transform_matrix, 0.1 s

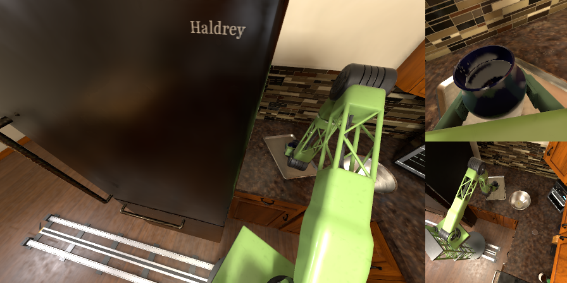R 884 183 70, 88 20 -42, 22 -97 0, 81. Base. Camera 3 243 865, 53 41 -74, 61 -79 0
matrix: 0.414 0.222 0.883 0.884 0.094 -0.975 0.202 0.183 0.905 -0.001 -0.425 0.070; gripper: 0.081
base: 0.000 0.000 0.000

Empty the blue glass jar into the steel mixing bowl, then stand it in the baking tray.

matrix: 0.414 0.222 0.883 0.884 0.094 -0.975 0.202 0.183 0.905 -0.001 -0.424 0.068; gripper: 0.072
base: 0.000 0.000 -0.001
